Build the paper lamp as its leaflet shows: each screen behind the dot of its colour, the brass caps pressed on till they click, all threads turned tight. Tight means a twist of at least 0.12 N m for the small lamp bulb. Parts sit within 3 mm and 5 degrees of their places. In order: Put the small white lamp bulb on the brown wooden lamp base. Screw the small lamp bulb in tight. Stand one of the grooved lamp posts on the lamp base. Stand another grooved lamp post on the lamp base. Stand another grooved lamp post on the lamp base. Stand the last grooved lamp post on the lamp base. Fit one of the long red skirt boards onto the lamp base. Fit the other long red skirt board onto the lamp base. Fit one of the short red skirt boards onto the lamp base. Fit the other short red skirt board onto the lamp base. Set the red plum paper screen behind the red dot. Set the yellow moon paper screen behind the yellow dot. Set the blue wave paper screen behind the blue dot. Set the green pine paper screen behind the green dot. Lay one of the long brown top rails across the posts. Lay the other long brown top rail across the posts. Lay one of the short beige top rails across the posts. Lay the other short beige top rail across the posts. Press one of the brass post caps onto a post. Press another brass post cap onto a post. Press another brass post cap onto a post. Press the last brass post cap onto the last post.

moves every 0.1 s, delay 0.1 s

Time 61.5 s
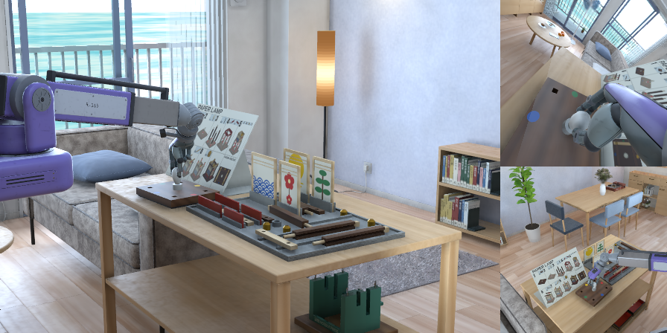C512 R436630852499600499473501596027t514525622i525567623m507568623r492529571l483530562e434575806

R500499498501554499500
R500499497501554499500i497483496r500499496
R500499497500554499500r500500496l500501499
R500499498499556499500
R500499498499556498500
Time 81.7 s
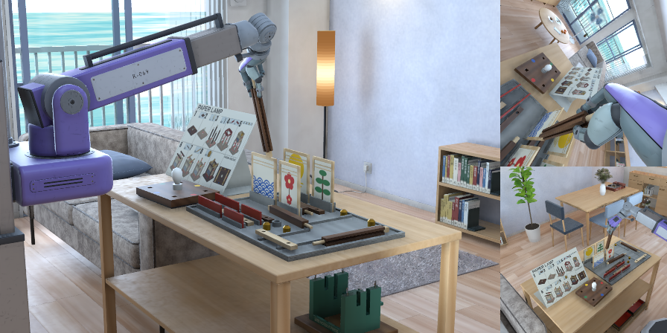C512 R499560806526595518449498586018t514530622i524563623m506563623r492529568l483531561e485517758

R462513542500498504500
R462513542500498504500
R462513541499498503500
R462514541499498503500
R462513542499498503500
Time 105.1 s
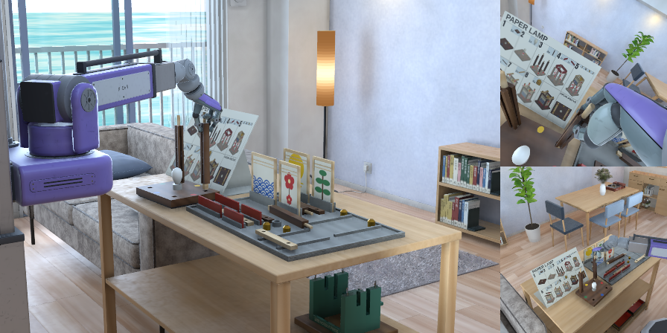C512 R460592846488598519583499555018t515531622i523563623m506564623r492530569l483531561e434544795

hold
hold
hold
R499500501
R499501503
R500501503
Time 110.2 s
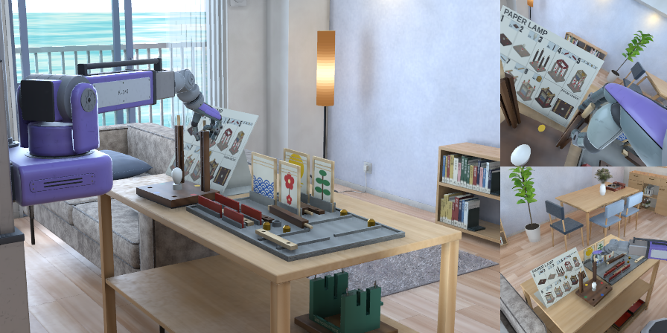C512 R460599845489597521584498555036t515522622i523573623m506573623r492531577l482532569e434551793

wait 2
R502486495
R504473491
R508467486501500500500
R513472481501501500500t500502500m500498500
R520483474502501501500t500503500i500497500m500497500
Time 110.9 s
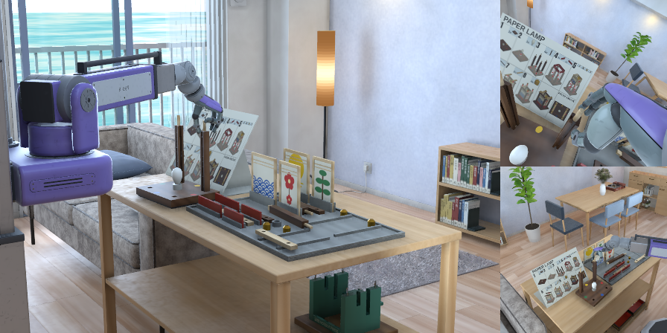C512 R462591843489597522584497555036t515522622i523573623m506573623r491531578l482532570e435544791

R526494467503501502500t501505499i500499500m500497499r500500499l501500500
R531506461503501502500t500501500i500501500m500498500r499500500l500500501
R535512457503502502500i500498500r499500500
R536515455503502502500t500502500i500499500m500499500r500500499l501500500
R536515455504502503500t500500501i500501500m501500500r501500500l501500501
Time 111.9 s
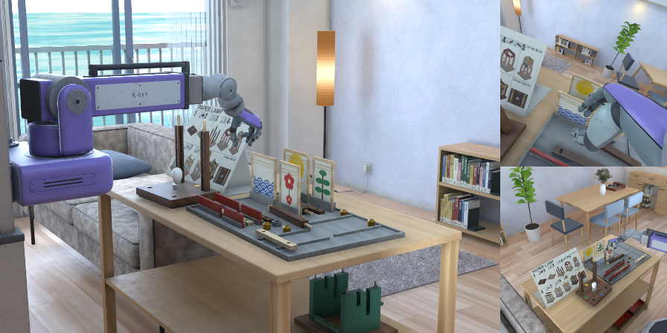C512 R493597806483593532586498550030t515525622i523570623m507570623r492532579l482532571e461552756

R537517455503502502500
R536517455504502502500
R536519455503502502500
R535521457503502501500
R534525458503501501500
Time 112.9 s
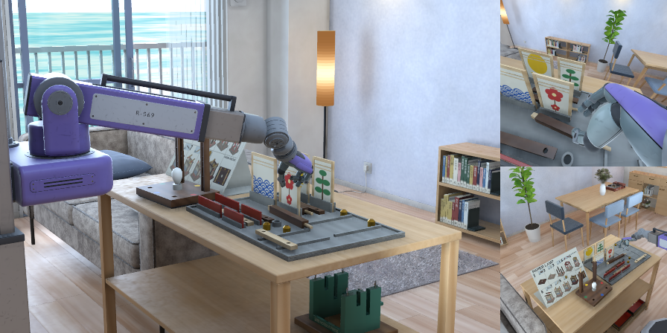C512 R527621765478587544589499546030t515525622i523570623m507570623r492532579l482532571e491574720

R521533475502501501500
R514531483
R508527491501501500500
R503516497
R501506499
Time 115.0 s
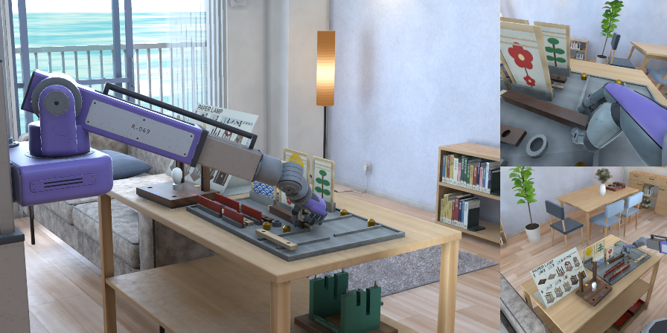C512 R535646759477585547590500544030t515525622i523570623m507570623r492532579l482532571e500596715

Rt500501500m499498500
Rt500505500i500497500m499495500
hold
Rt500504500i500497500m500495500
Rt500504500i500497500m500495500
Rt500504500i500497500m500494500
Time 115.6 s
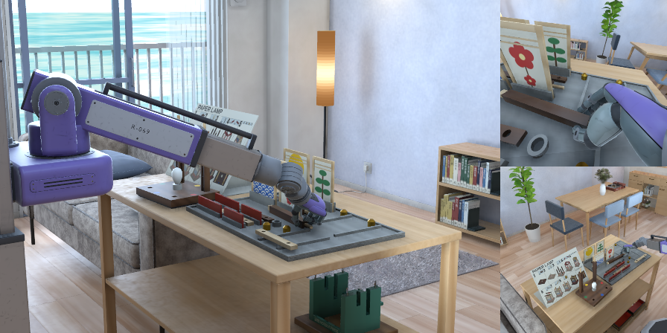C512 R534646759477585547590500544022t515529622i523567623m506566623r492532579l482532571e500596715

Rt500499500i500497500m500497500
Ri500496500m500499499
Ri500496500
Rt500504499i500501500m499497499
Rt501509498i500499500m499495499r500499496l501500498
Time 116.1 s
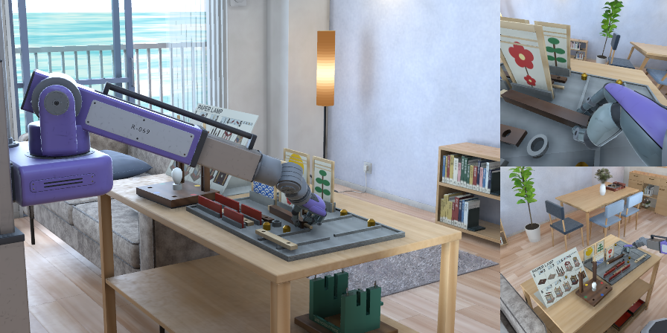C512 R534646759477585547590500544021t515528622i524563623m507565623r492532579l482532571e500596715

Rl501499496
Rt500507498i500497499m500495499r500499496
Rr500499496l501499496
Ri499497499r500499496l501500496
Rr500499496l501500497
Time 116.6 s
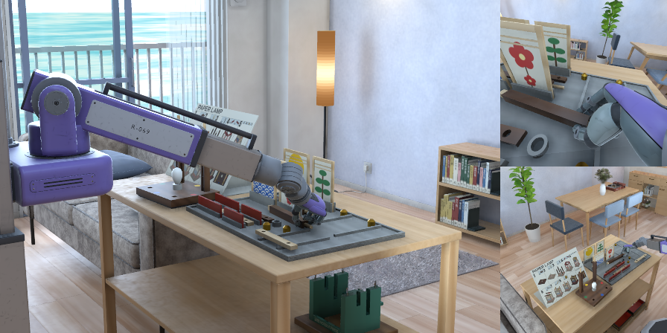C512 R534646759477585547590500544018t515531622i524564623m507564623r492530574l483531566e500596715

Rr500499496l501500497
hold
R499496500498500499500r500500497
R499487502494500497500
R498477503491500496500t501505499r499500497
R497471505489500494500i500498500r499500499l500500501
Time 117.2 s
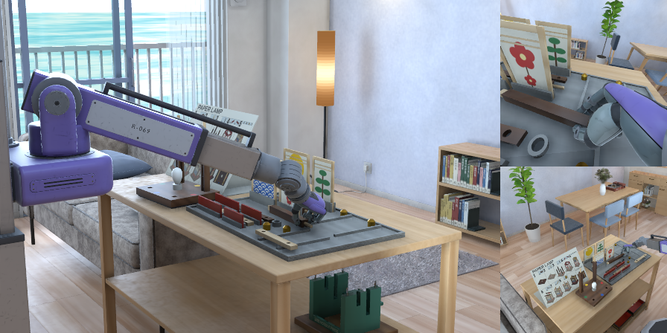C512 R534644759478587544590500544018t515531622i523564623m507564624r492529569l483531561e499594716

R496469507487500494500
R495468509486500493500t500505499l500501502
R494469511486500493500m500497499r500501500
R493470512486500493500t500506498
R493470513485500493500t500507498m499496499r500500499l501500501
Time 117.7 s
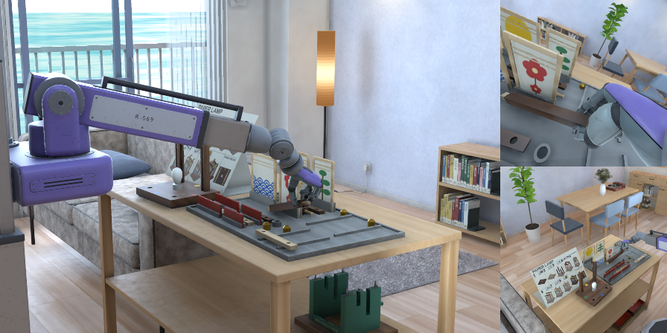C512 R533630762488596525590500544019t515530622i523564623m507563623r492530570l482531562e492577726

R493471515485500493500i500497499r500500498l501500500
R492472517486500493500
R491473518486500493500r500500497
R490474519486500493500
R490475520486500493500
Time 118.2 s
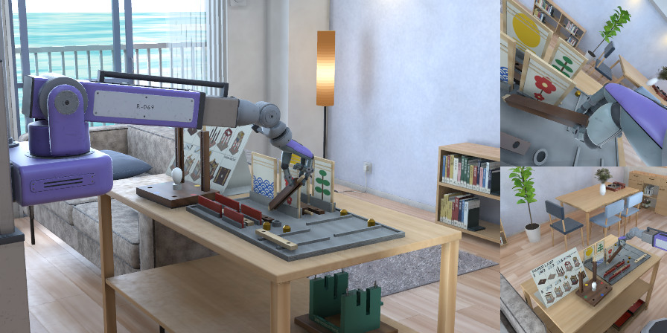C512 R529617769500600500590500544018t515530622i524564623m506563624r492530569l483531562e484563741

R490474520487500494500
R490472518489500495500
R493467513492500496500
R496463506495500498500
R499460500t500506499i499498500l501500500
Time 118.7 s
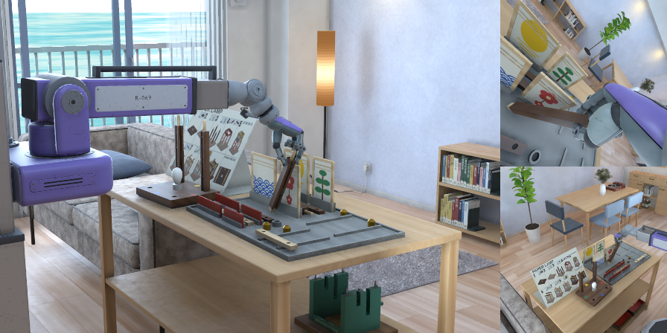C512 R525603778510598480590499544018t515530622i524564623m506563624r492530569l483531562e477553757

R502461495t500505499m500497499r500500499l501500501
R502469494r499500500
R501484495t500506498
Rt500507497i500497499r500500499
hold
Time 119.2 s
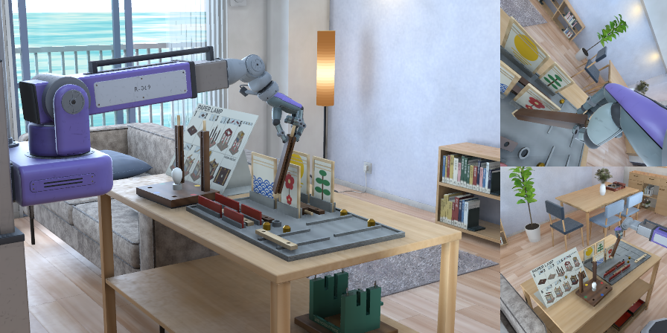C512 R526588777511597479590500544019t515530622i523564623m506563624r492530569l483531562e477540757

Rt499507498m500496498r500500498l501500500
R500499499
hold
hold
hold
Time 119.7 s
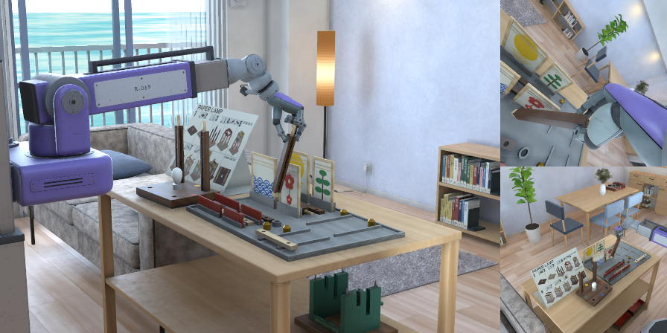C512 R526588777510597479590500544018t514530622i523564623m506563623r492530569l483531561e477540757

hold
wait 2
R500484499
R500468499
R498455500
R496454502500499500500
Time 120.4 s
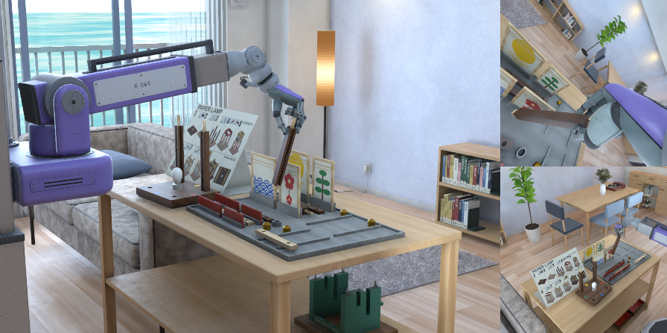C512 R526580777511597479590500544018t514530622i523564623m506563623r492530569l483531561e477535757

R489457507499499499500
R482464512498499499500
R471476520497499498500
R463488526496498498500
R456496532496497498500
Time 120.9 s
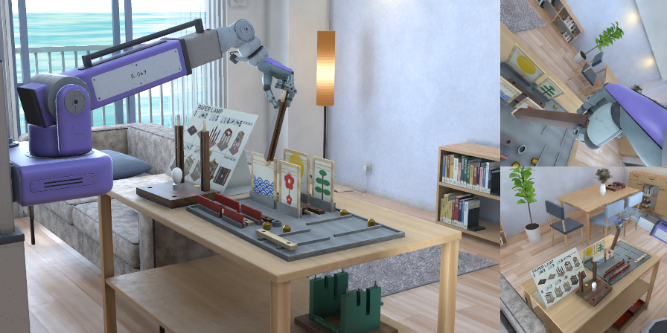C512 R517563783513596476589499545018t514530622i523564623m506563623r492530569l483531561e471521761

R453500534496497498500
R451502535496497498500
R451503535496497498500t501507498m500497499
R451503536496497498500
R450503536495497497500
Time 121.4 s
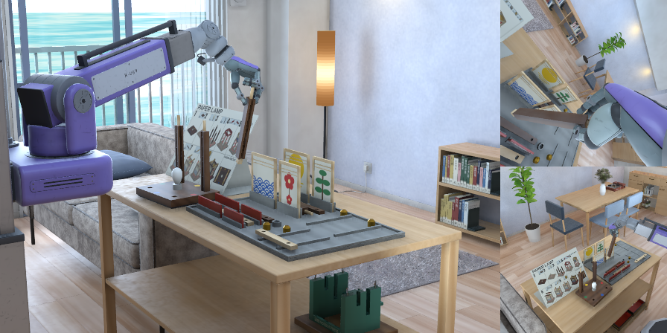C512 R494564800519593470587499550018t514530622i524564623m506563623r492530569l483531561e450522776

R451503535496497497500
R450504535496497498500
R451504535496497498500
R451503536495497498500
R451503536496497497500
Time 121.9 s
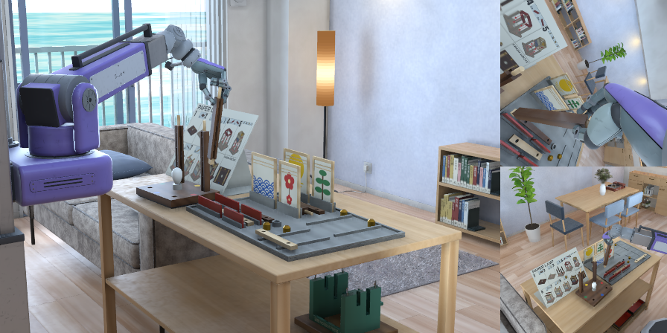C512 R470566817525590464584498554018t515530622i524564623m506563623r492530569l483531561e429524793

R451503535496497497500
R451503535496497497500
R451503535496497498500
R451504535496497498500
R451505535496497497500
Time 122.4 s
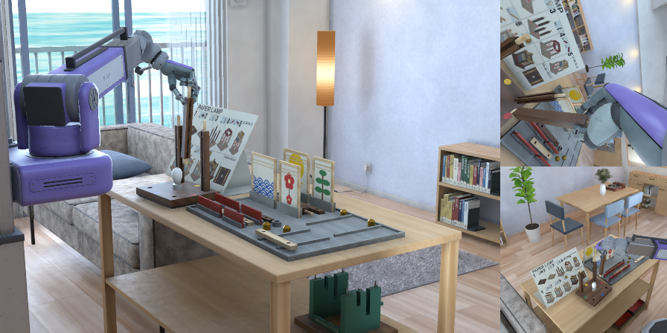C512 R446568835532585459581498558018t515530622i524564623m506563623r492530569l483531561e407527810

R452508535496497497500
R453512533496497498500
R456518531497497498500
R459524529497497498500
R465529525497498498500
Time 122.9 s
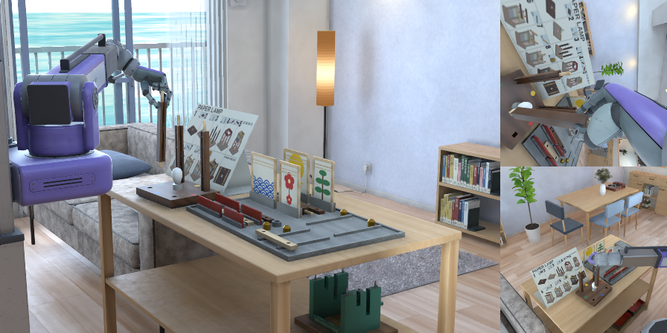C512 R423574851539580455578497563018t515530622i524564623m506563623r492530569l483531561e386533828

R470532521498498498500
R479531514
R487528509500499499500
R494517503
R497507501
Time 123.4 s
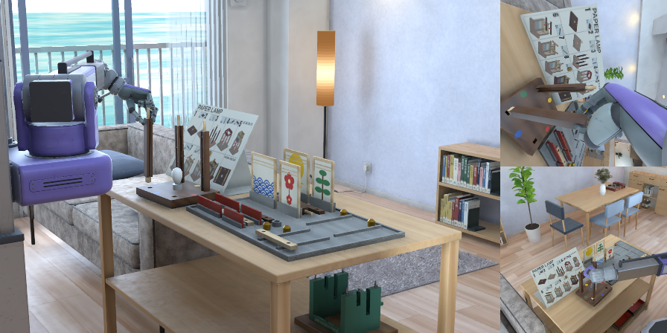C512 R412589860543577453576497564018t515530622i524564623m506563623r492530569l483531561e373547837

R500500499500500501500t500506499i500498500l501500501
Rr499500500l501500502
hold
hold
hold
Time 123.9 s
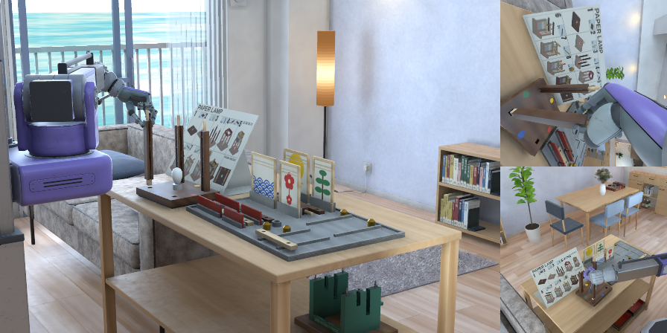C512 R411590860542578453576497564019t515530622i524564623m506563623r492530570l483531562e373549838

hold
hold
hold
hold
hold
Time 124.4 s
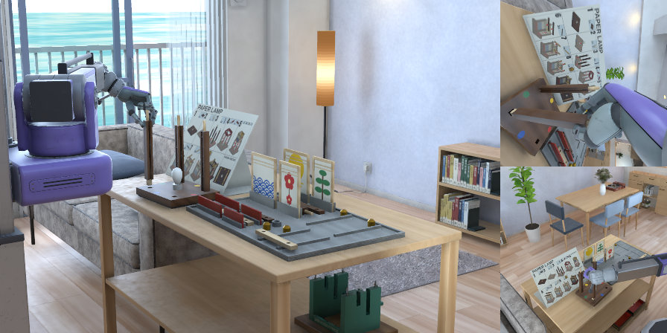C512 R411590860542578453576497564019t515530622i524564623m506563623r492530570l483531562e373549838

R502501498
R503504498
hold
R501501498
hold
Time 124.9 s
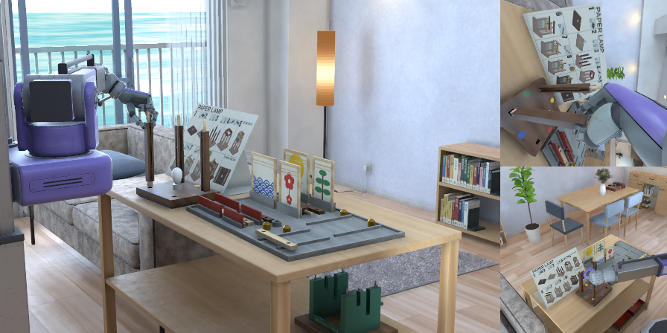C512 R412591860542578453576497564019t515530622i524564623m506563623r492530570l483531562e373550837

hold
hold
hold
hold
hold
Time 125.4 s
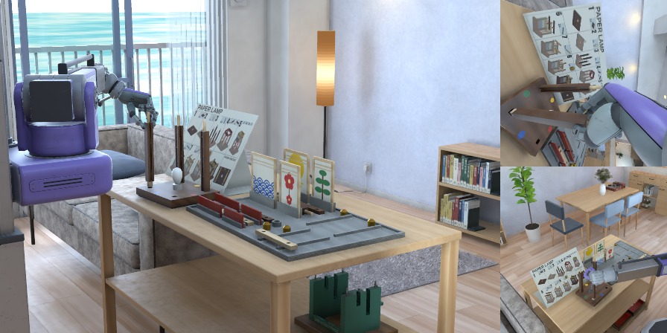C512 R412591859542578453576497564019t515530622i524564623m506563623r492530570l483531562e373550837

R500499500
hold
R500500500
R500501499
R500502499
R500502499
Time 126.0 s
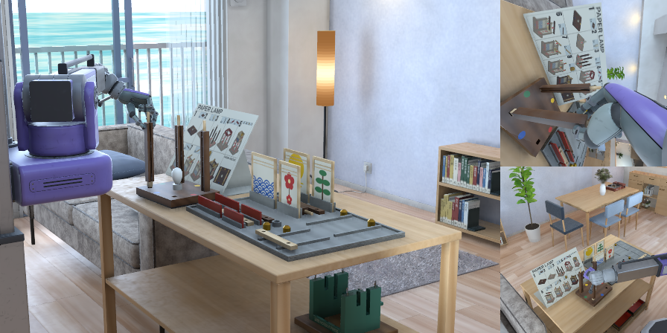C512 R412591860542578453576497564019t515530622i524564623m506563623r492530570l483531562e373550838

R500503499
R500503499
R500504500
R499504500
R499505500
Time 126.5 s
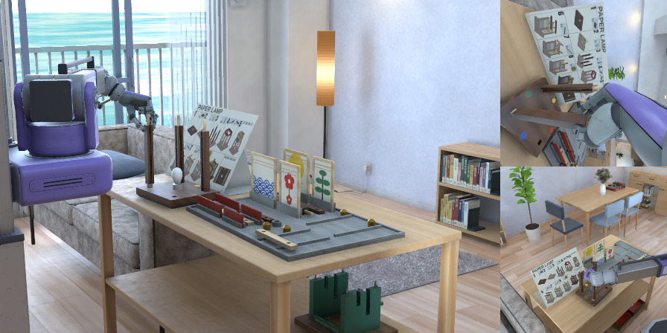C512 R412593860542578453576497564019t515530622i524564623m506563623r492530570l483531562e373552838

R499505499
R499505499
R499505499
R500504499
R501503499
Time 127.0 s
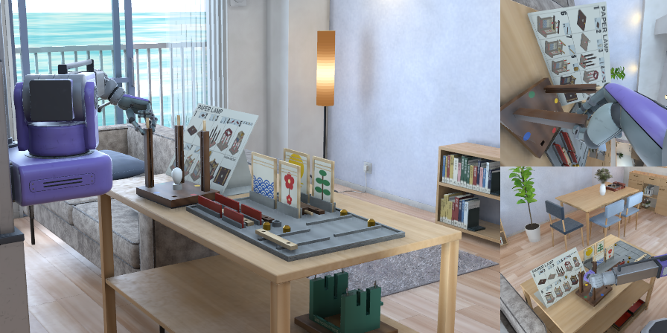C512 R411596860542578453576497564019t515530623i524564623m506563623r492530570l483531562e372555838

R501502499t501507498r500500499l501501502
R500498499
hold
hold
hold
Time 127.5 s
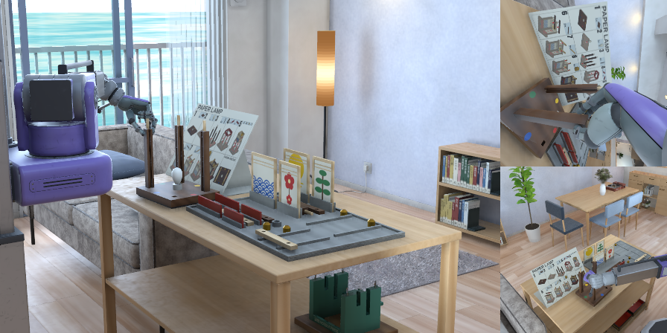C512 R411597860542577453576497564019t514530622i524564623m506563623r492530570l483531563e372555838

hold
hold
Rt501504499i499498500m500498500r500500499l501500500
Rt500501500i500499500m500499500r500500499l501500500
Rt500499500i500501500m500501500r500500499l500500501
Rr499500500l500500501
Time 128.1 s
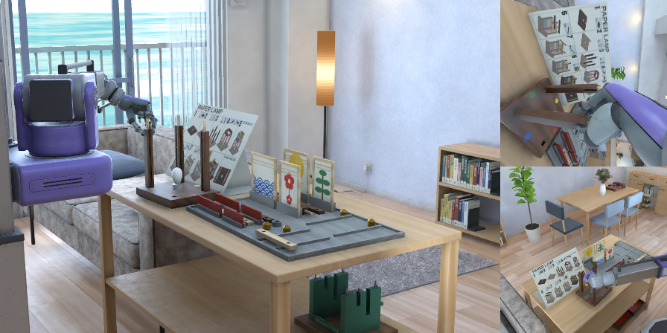C512 R411597860542578453576497564020t515529623i524565623m506564624r492530570l483531562e372555838

Rt500499500i500502500m500501500r499500500
Rt500499500m500501500r500500499
Rt500496500i500505500m500504500r500500499
Rt500493499i500507499m500508499r500500503l500501502
Rr500500504l500501505
Ri500503499r500500505l500501506
Rt501499500i500501500r500501503
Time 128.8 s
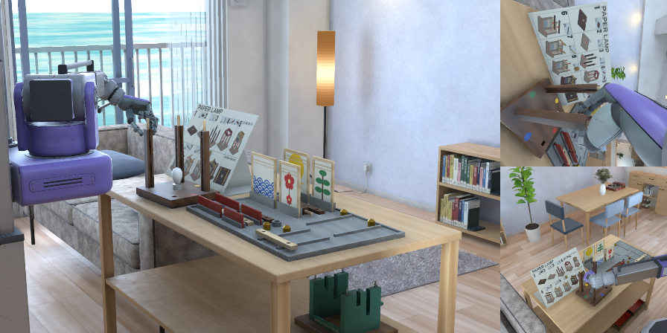C512 R411597860542578453576497564034t514523622i524572623m506572623r492530573l482531565e372555838

Rr500501503l500501504
Rl500501502
hold
Rl501500501
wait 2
R496487505
R493473510t500502500i500498500m500499500
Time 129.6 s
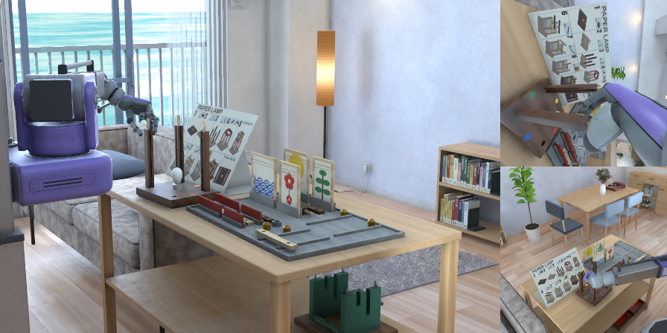C512 R411597860542578453576497564036t515522622i524573623m506573623r492531578l482532570e372555838

R496461513501499501500t500505500i500495500m500495500
R504457512502498503500i500495500
R517458509504497505500t500504500i500495500m500495500
R529462507506495508500t500504500i500495500m500495500
R542470506508494510500t500504500i500495500m500495500
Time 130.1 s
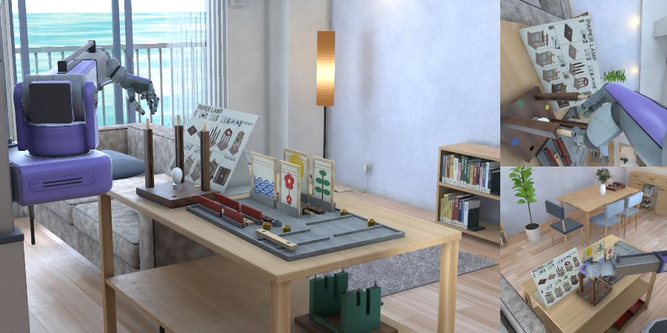C512 R413578866540581457575499567025t515527622i524567623m506567623r492531578l482532570e374539842

R551479505509493512500t500504500i500495499m500495500
R557490503509492514500t500504500i500495499m500495500
R560498500509492515500t500504500i500496499m500495500
R560507498510492515500t500504500i500499500m500495500
R560513495510491516500t500505500m500495500
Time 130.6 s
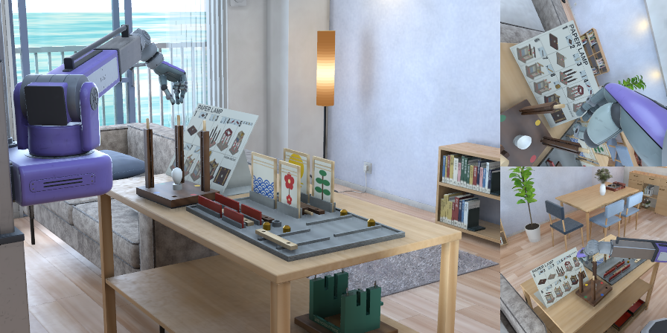C512 R438572869524593473565505576011t515533622i524560622m506559623r492531578l482532570e403527835

R559519492509491516500m500495500
R559522489508491516500t500505500i500499500m500495500
R557524486508492517500t499505500m500496500
R557524482508492517500t499505500
R555525479507492518500t500505500i500496499
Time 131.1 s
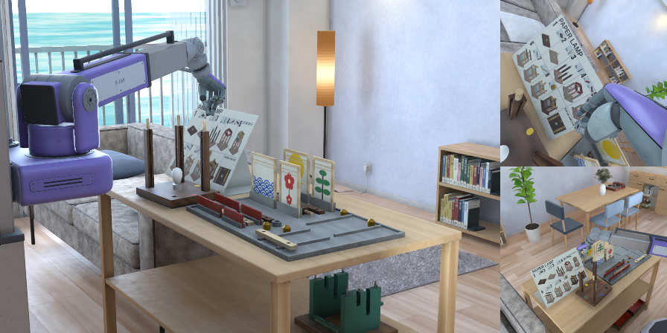C512 R465583866500599487551511585001t515540622i524559622m506552623r492531578l482532570e441531825

R554524476506491517500i500495499
R552525474506491517500
R550525471505492517500i500496499
R547527469504492517500t500504498i499499500m500497499
R544529469503493516500t500507497i499498499m500496498r500499496l501500497
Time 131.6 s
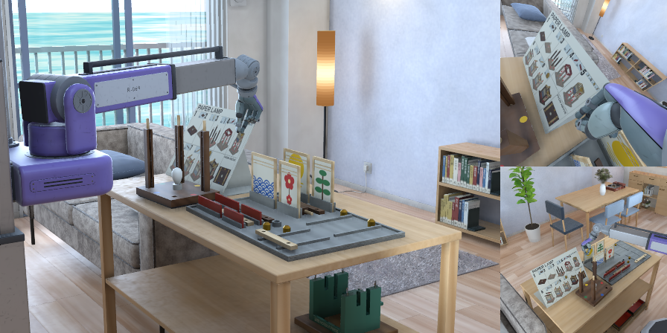C512 R490595854472596494534515593000t515542623i524554621m506552623r492531578l482532570e479543811

R537534472503494514500t500506498i499499500l501499496
R530540476502495511500r500499496
R520546482501496508500i500499500m499497499r500499496l501499497
R512550488501498505500r500499496
R505551494l501500498
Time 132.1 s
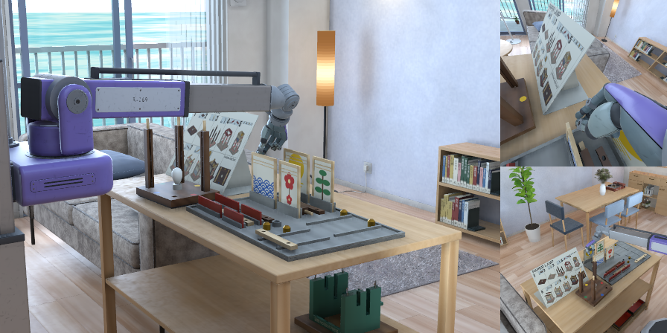C512 R505615843454589494522518596000t515544622i523554621m506552623r492530573l483531565e506562802

R503550496r500500497
R501545498500500500500
R500538498
R499523499
hold
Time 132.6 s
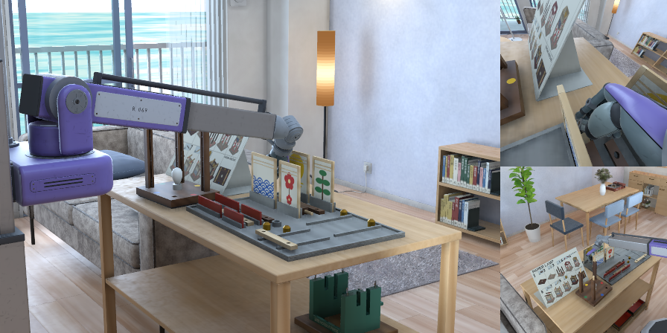C512 R506637842452588494521518596000t515544622i524554621m506552623r492529571l483531564e509583801

hold
hold
hold
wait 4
R500505499
R500511499
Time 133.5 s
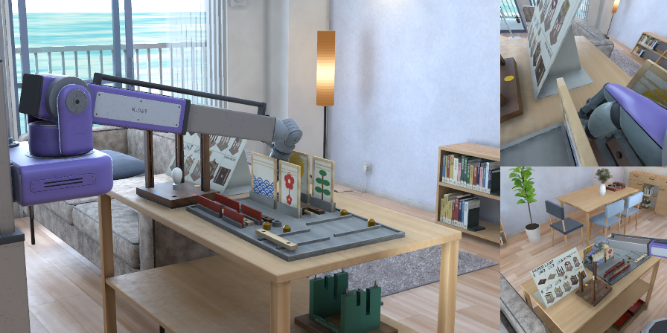C512 R506639843453588494521518596000t515544622i524554621m506552623r492529571l483531564e509585801

R501515498
R501514498
R503509495
R504505493
R506501489
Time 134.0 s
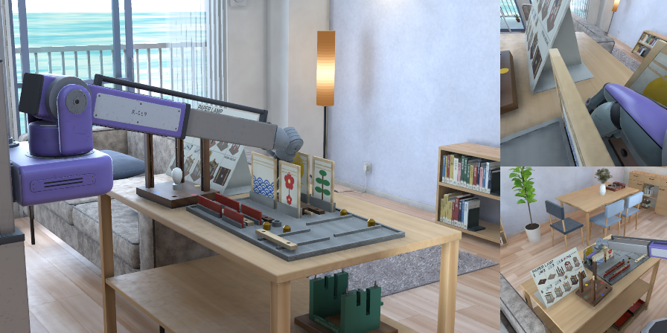C512 R507645842453588494521518596000t515544622i524554621m506552623r492529571l483531564e509591801

R508500486
R509499484
R510499483
R510498483
R509497485
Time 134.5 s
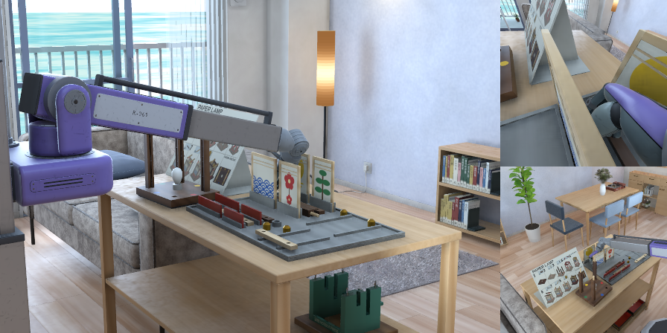C512 R511646835453588494522518596000t515544622i524554621m506552623r492529571l483531564e513592795

R506493489
R503489494
R501483497
R500480499
R499485499
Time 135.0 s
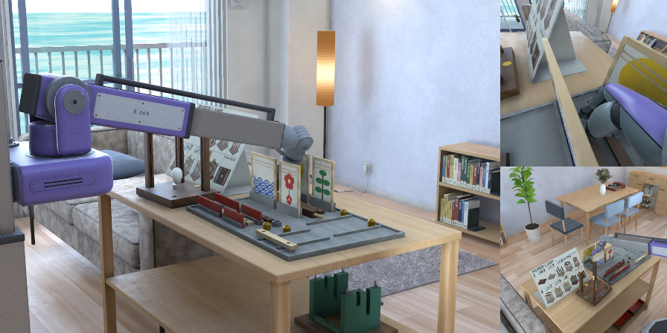C512 R514641832453588494522518596000t515544622i524554621m506552623r492529571l483531564e515589791

hold
hold
hold
R500498499
hold
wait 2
